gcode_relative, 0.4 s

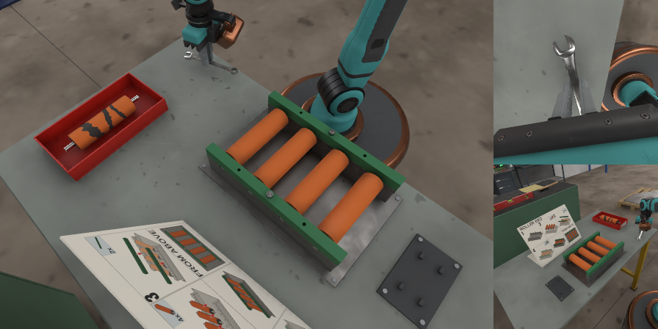R 497 -159 37, 0 0 -100, -88 -47 0, 13. Camera 784 497 650, -27 -43 -86, -83 55 -2

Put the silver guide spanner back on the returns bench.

G91 G1 X0.0 Y-0.2 Z-14.6 A0.0 B0.0 C0.0 S0.0
